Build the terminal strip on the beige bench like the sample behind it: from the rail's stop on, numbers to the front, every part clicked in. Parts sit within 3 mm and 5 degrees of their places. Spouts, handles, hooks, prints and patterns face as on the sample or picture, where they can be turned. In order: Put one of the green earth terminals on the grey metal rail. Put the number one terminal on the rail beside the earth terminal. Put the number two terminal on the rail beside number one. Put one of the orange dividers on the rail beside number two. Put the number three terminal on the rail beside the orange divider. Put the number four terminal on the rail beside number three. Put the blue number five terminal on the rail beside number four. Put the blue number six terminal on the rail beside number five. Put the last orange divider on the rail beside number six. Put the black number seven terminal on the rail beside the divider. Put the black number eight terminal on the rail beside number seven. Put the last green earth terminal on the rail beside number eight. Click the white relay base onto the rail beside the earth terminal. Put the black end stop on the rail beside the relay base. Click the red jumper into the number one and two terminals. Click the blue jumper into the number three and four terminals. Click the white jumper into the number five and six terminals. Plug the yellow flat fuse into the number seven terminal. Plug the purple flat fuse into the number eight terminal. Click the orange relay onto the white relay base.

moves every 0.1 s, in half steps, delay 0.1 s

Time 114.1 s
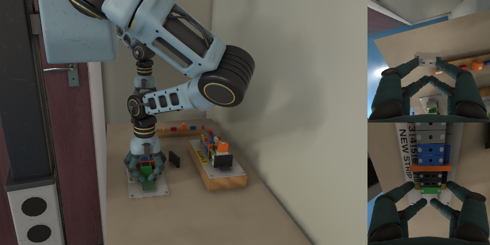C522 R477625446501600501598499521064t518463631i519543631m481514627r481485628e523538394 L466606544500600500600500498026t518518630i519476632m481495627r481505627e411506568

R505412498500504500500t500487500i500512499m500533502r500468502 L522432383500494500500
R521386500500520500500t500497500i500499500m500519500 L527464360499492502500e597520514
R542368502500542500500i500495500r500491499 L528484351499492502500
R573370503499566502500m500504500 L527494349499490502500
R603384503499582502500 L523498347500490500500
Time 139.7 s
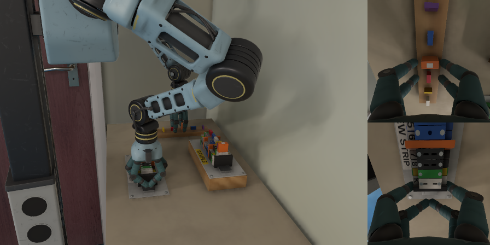C522 R479627439500600501598499521050t518469630i519535631m481506624r481495624e525534392 L500626538500600500522500402040t518528631i519472631m481472631r481528631e452516562

hold
hold
Lt500513501i500487501m500505502r500495502
hold
Li500488500m500505502r500495502
Lm500507501r500493501
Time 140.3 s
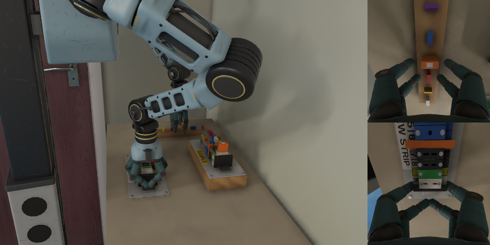C522 R479627439501600501598499521050t519469630i519535631m481506624r481495624e525534392 L499626538500600500522500402060t518539632i519463632m481476632r481524632e452516562

Lm500508500r500492500
Lm500509499r500491499
Lm500509499r500491499
Lm500509499r500491499
Lm500507499r500493499
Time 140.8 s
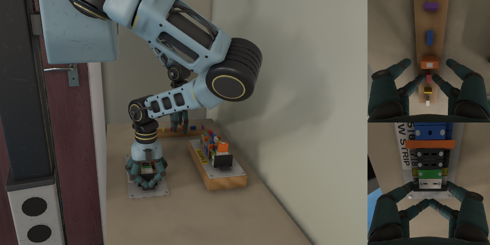C522 R479627439501600501598499521050t519469630i519536631m481506624r481495624e525534392 L499626538500600500522500402066t518541632i519459631m481486632r481514632e452516562

hold
Lm500506498r500494498
Lm500509497r500491497
Lm500511496r500489496
Rt500521495i500467491m500493497r500507497 L499496497m500513495r500487495
R499500497t500507499i500488499m500498499r500502499 L499482497
R499504497t500499500i500501500m500501500r500499500 L497464496500502500500
R499500497t500497500i500503500m500503500r500497500 L495440488500506500500
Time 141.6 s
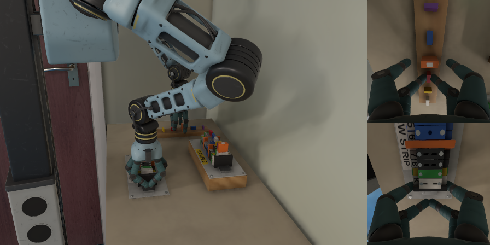C522 R479627439501600501598499521051t519469630i519536631m481507625r481495624e525534392 L499625537500600500522500402066t518541632i519459631m481490632r481510632e452516562

R499494497t500495500i500505500m500505500r500495500 L490424476500514500500
R499480497t500483500i500517499m500529505r500470505 L481418447500534500500
R499462497t500475500i500524499m500540506r500459507 L470424416500558500500e489478508
R503438490t500483500i500517499m500537505r500462505 L460444388500578500500
R511420476t500493500i500506500m500525502r500474502 L453464372500590500500
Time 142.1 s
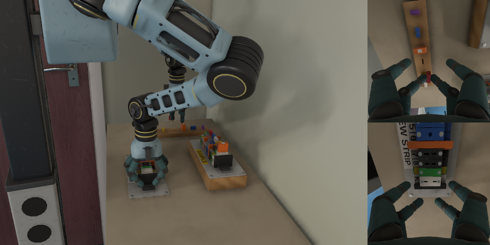C522 R479624439501600501598499521081t519453631i519550631m481528630r481474629e526533391 L497611530501600500504500400066t518541632i519459631m481490632r481510632e447509566

R530416444i500497500m500513500r500486500 L449482366501596503500
R547424412e514422385 L446494364501598503500
R562448386497500501500e481436329 L443498365499598502500
R567474372m500502500e440454300 L443498365500596500500
R562496377e413468312 L439500369500596500500
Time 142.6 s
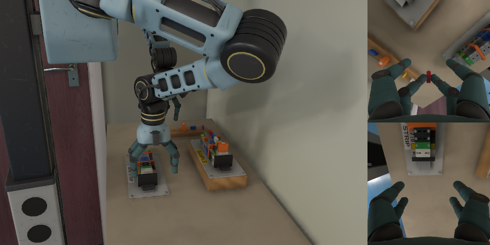C522 R486608427500600502598499521093t519446631i519555631m481553631r481447631e529519373 L486606502501600501438501421066t518541632i519459631m481490632r481510632e458511560

R553508392e408472350 L438504374500592500500
R539516419e423482402 L444510388497574501500
R529520445e445492441 L453518406497552501500
R515516472e471500473 L470528438497530501500
R506508489498500499500 L483534468
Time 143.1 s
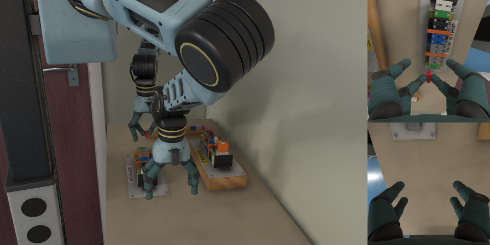C522 R497610405500600501598500521092t519446631i519554631m481554631r481447631e512514342 L474608476501600500404501472066t518541632i519459631m481490632r481510632e476517544

L492530489
L496520498
L496510500
L497506501
hold
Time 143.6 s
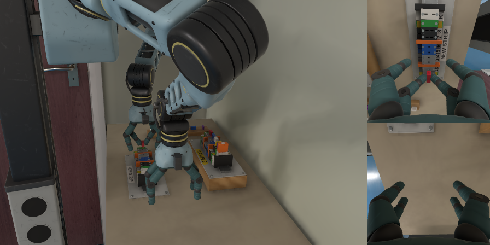C522 R498611403500600500598500521092t519446631i519554631m481554631r481447631e511514341 L472613472500600500402500478066t518541632i519459631m481490632r481510632e478522539

hold
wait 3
R496500503 L498500504
R495500504
hold
L496500503
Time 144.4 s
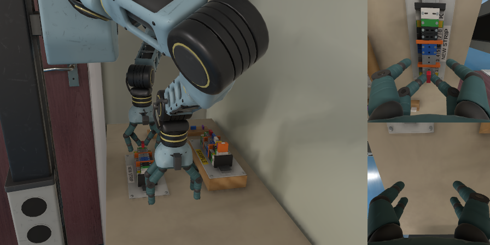C522 R498611404500600500598500521092t519446631i519554631m481554631r481447631e511514341 L472614472501600500403500478066t518541632i519459631m481490632r481510632e477522539

hold
hold
hold
L497502501
L497506501
L497510501
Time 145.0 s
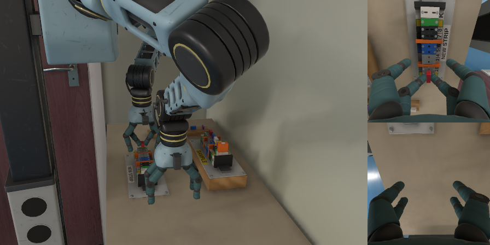C522 R498611404500600500598500521092t519446631i519554631m481554631r481447631e511515341 L472614472501600500403500478066t518541632i519459631m481490632r481510632e477522539

L497512501
L497512501
L497512501
hold
hold
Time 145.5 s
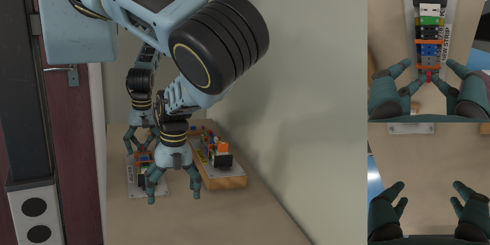C522 R498611404500600500598500521092t519446631i519554631m481554631r481447631e511515341 L472617472500600500403500478066t518541632i519459631m481490632r481510632e477524538

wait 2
L497502501t500489500i500512500m500503499r500498499
hold
L497500501t500493500i500507500r500497499
L497494501t500495499i500506500m500479498r500521498
L497484501i500503500m500475497r500524497
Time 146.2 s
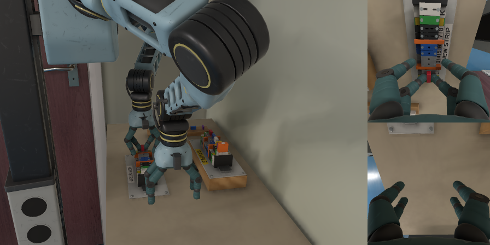C522 R498611404500600500598500521092t519446631i519554631m481554631r481447631e511515341 L472617472501600500403500478047t518531632i519468631m481489632r481511632e477524538

L497474501
L499474502m500492499r500508499
L499480502502500501500m500501501r500499501
L499488502m500504501
hold
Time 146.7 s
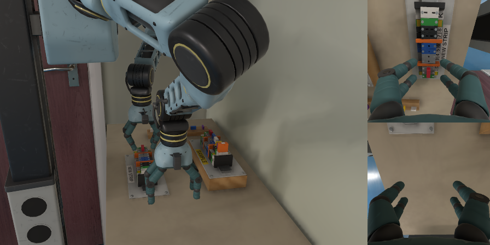C522 R498611404500600500598500521092t519446631i519554631m481554631r481447631e511515341 L472613472500600500403500478042t518529631i519471631m481468630r481532630e477522539

hold
hold
Lt500510500i500491500m500509500r500492500
Lt500513500i500489500r500491500
Li500489500m500511498r500488498
Lm500511498r500488498
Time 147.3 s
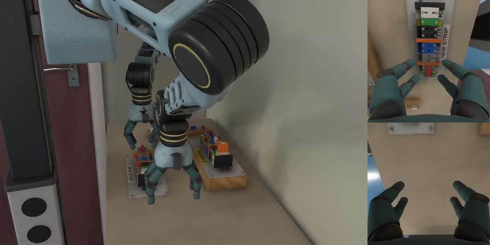C522 R498611404500600500598500521092t519446631i519554631m481554631r481447631e511515341 L472612472500600500402500478054t518536631i519465631m481476631r481525631e478521539

Lm500511497r500488497
Lm500510498r500490497
Lm500509498r500490497
Lm500509498r500491497
Lm500509498r500492498
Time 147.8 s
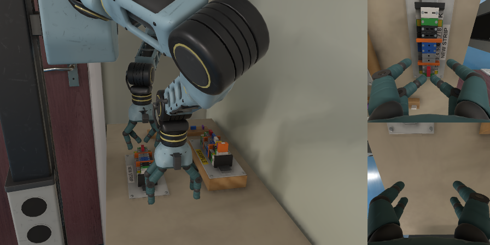C522 R498611404500600500598500521092t519446631i519554631m481554631r481447631e511515341 L472612472500600500402500478066t518542631i519459631m481490628r481510628e478521539

Lm500508498r500493498
hold
hold
L497510501
L497518501
L497526501
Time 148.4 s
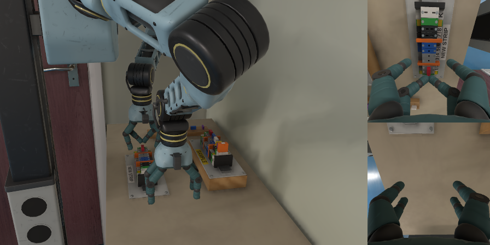C522 R498611404500600500598500521092t519446631i519554631m481554631r481447631e511515341 L472613472500600500402500478066t518542631i519459631m481494628r481506628e478522539

L500526500
L498524499
L497522501m500508497
L497522501m500510495r500490496
Lm500510496
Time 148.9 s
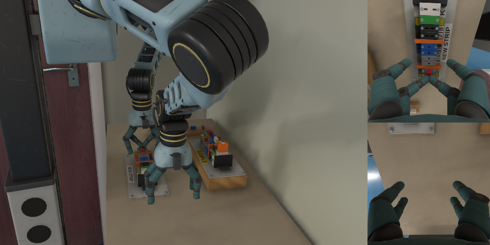C522 R498611404500600500598500521092t519446631i519554631m481554631r481447631e511514341 L472616472500600501402501478066t518542631i519459631m481494627r481506627e478524538

Lm500509497r500491497
L497518501496500500500m500508498r500492498
Lm500507500r500493499
Lm500506501
hold
R499498502 L497520501
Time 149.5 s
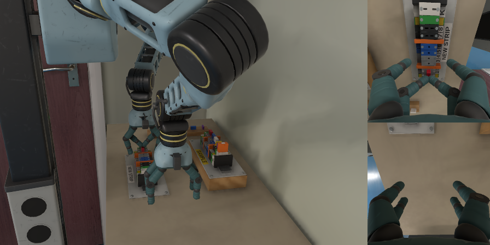C522 R498611404500600500598500521092t519446631i519554631m481554631r481447631e511515341 L472616472500600502402500478066t518542631i519459631m481494627r481506627e478524538

L497522501
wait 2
L497506501
L497492501
L497484501
L497480501m500509495r500494497
L497484501m500507496
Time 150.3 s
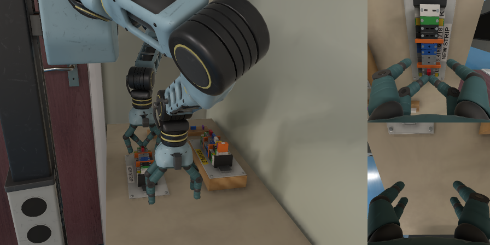C522 R498611404500600500598500521092t519446631i519554631m481554631r481447631e511515341 L472615472500600501402500478066t518542631i519459631m481494630r481506629e478523538

Lm500506496
hold
hold
L507488513500496500500t500493501i500505500m500488502r500512502
L515480526500490500500t500487501i500512500m500478503r500522503
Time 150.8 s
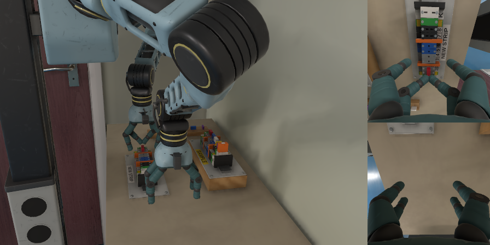C522 R498611404500600500598500521092t519446631i519554631m481554631r481447631e511515341 L472613472500600500402500478066t518541631i519459631m481494629r481506628e477522539

L534476550500478500500t500488500m500479502
L551480573500464500500t500500499i500501500m500488501r500512501
L574488603500438500500t500497500i500505500m500493500r500506500
L589494625500416500500t500497500m500497500
L597498641500400500500r500502500
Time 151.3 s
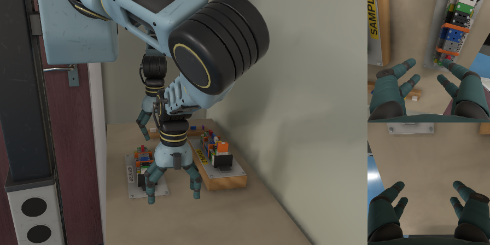C522 R498611404500600500598500521092t519446631i519554631m481554631r481447631e511515341 L483609487500600500412500453047t518532631i519468632m481474631r481526631e472515549

L598498646503396499500
L599500649503394499500e452484535
L597500650503394499500e464488524
L595504649501394498500e480498512
L590510646501398498500e495508502
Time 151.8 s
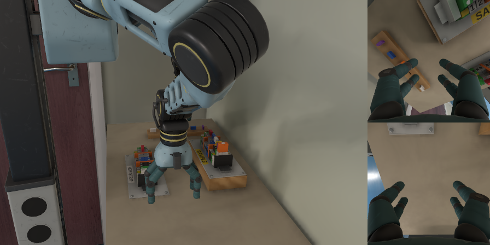C522 R498611404500600500598500521092t519446631i519554631m481554631r481447631e511514341 L505609518499600500472499404040t518528631i519472632m481472631r481527631e459511560

L577522628501420498500
L560536600503446499500
L536546560503472499500
L517548527
L503534506
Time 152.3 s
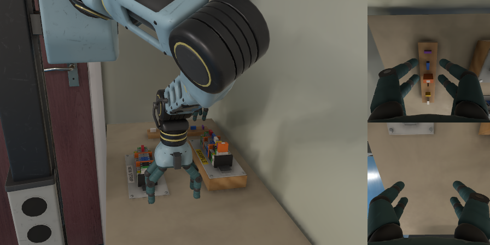C522 R498611404500600500598500521092t519446631i519554631m481554631r481447631e511514341 L519615541499600499519499402040t518528631i519472632m481472631r481527631e459514559

L499518497
hold
hold
hold
hold
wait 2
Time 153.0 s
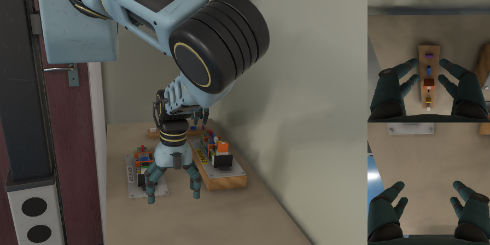C522 R498611404500600500598500521092t519446631i519554631m481554631r481447631e511514341 L519619542500600500520500402040t518528631i519472632m481472631r481527631e461517557

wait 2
L496514498
L497528496500498500500
L497538496
L498536499
L497524501
